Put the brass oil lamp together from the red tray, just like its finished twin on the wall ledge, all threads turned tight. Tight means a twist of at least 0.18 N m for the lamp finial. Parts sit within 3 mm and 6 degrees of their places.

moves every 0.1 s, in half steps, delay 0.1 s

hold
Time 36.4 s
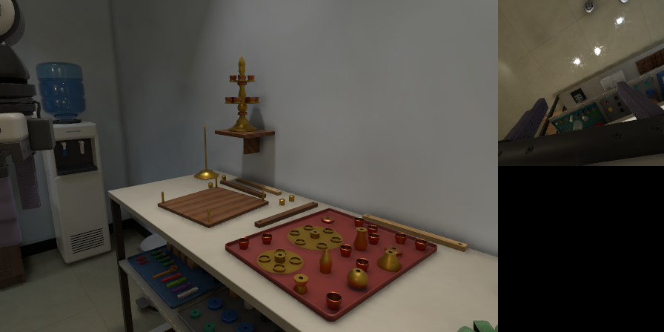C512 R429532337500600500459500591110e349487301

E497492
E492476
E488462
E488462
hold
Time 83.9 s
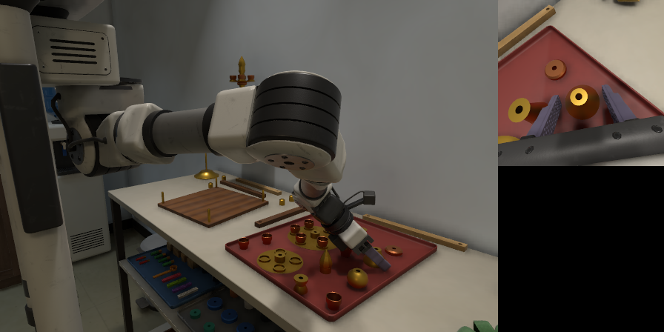C512 R573589412570571505508500400064e511502335

hold
hold
hold
hold
R500474500
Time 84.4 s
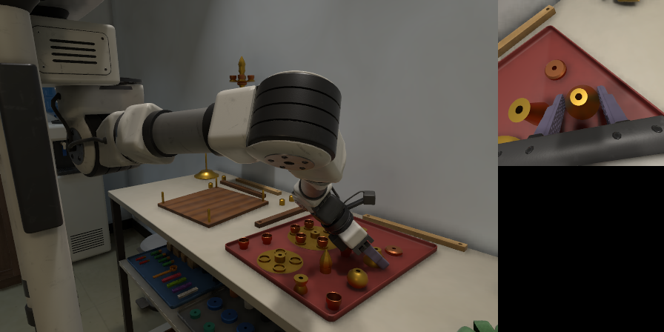C512 R573589412570571505508500400051e511502334

R497446501
R485418506
R469408515
R446422527
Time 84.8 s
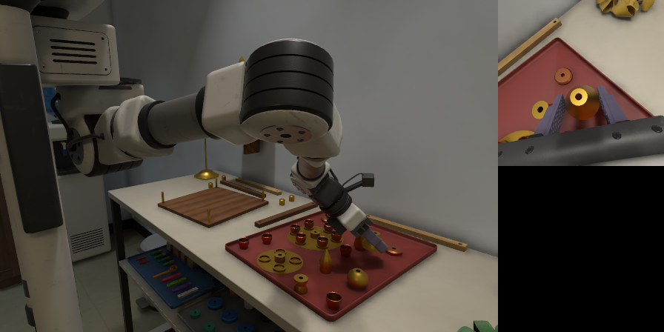C512 R570574414570571505508500400051e508491334

R427450537e499494502
R433474534e508518502
R452490524
R476496514
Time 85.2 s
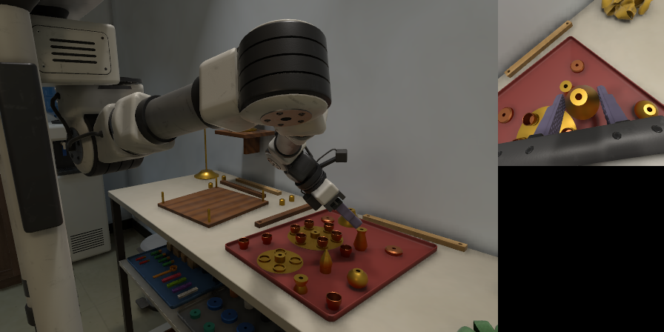C512 R557567420570571505508500400051e508490335

hold
hold
hold
B500501500
B501504500
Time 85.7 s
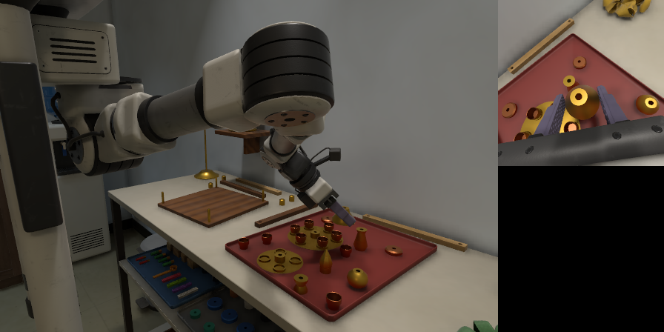C512 R556567421570571505508500400051e508490335

B501508500
B501513500
B501517500
B501522500
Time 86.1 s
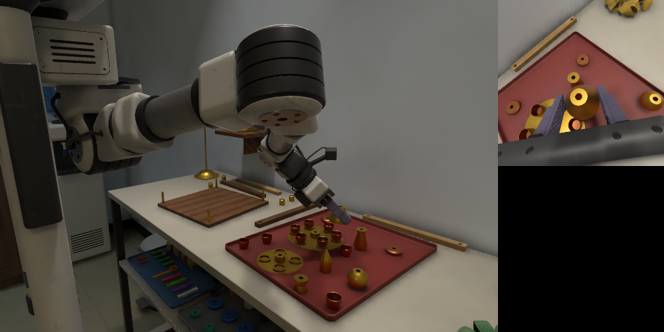C512 R554567425570571505508500400051e506490339

B501526500
B502529500
B502532500
B502535500
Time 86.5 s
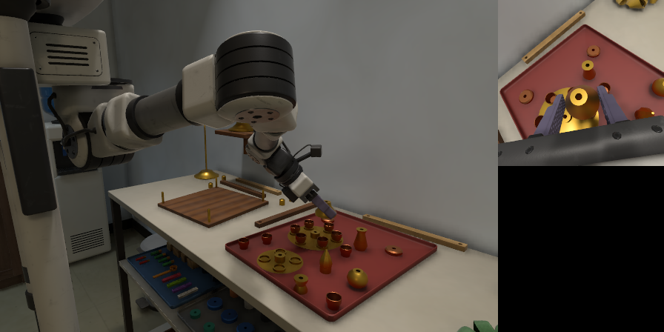C512 R546567434570571505508500400051e499490349

B503538500
B503541500
B503542500
B503544500
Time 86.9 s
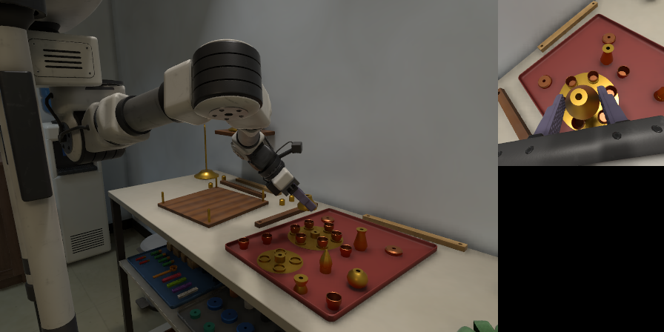C512 R537567448570571505508500400051e489490363

B503545500
B503545499
B503545499
B502545500
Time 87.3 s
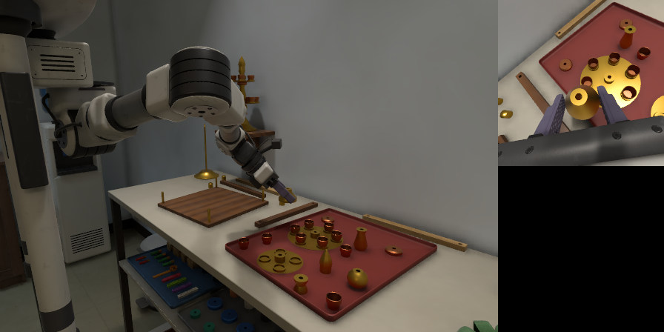C512 R525567463570571505507500400051e477490378

B502544500
B503543500
B503541500
B503539500
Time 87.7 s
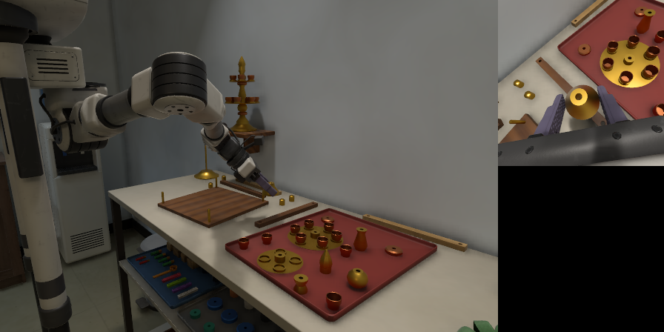C512 R515567478570571505508500400051e467490392

B502536500
B502534500
B502530500
B502527500
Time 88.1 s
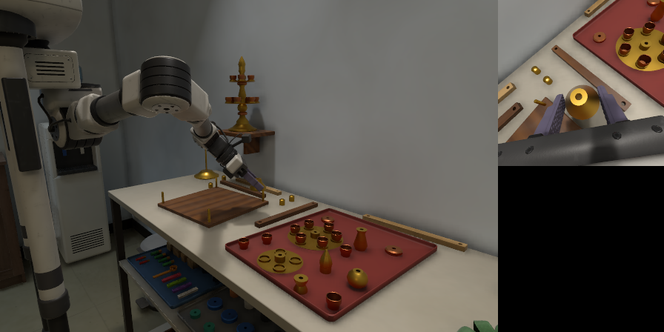C512 R506567490570571505507500400051e458490404

B501523500
B501519500
B501514500
B501510500
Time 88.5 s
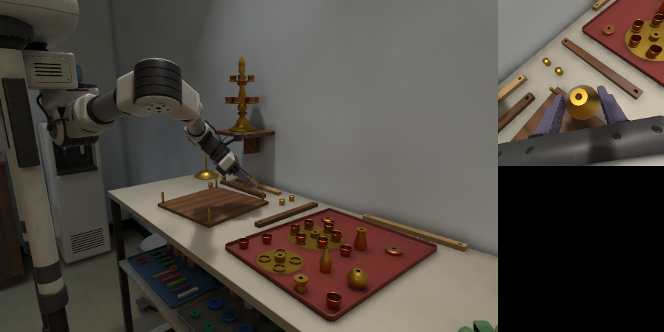C512 R501566496570571505507500400051e453490411

B500506500
hold
hold
hold
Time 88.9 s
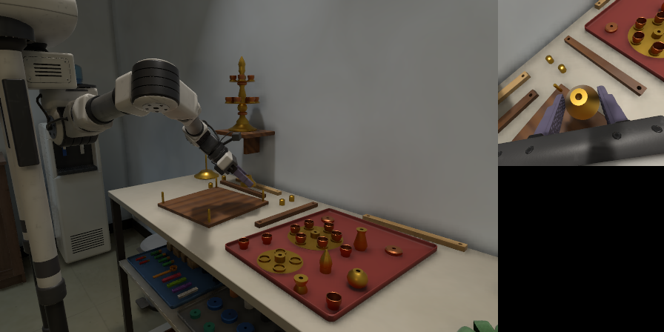C512 R500567497570571505508500400051e452490412

hold
hold
R483486514500496500500
R462472532500492500500
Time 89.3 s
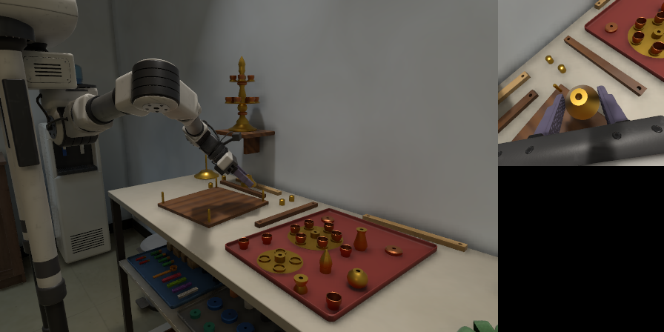C512 R499566498570571506508500400051e452490412

R439454553500488500500e511486522
R423442569500486500500e521504528
R414438581500482500500e527498547
R413442587500480500500
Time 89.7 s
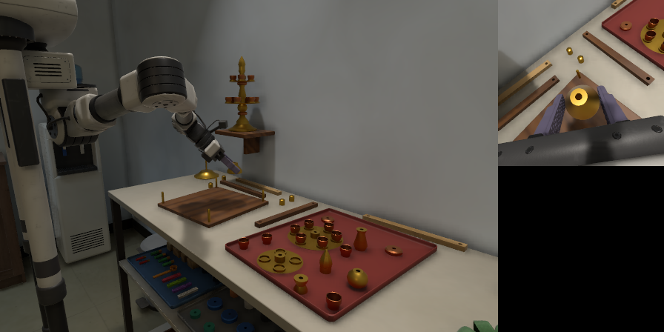C512 R484555512569571513519500402051e456488419

R415446595500480500500
R419450601500480500500e543508595
R425458602500480500500e542518601
R433466596500480500500e529504601
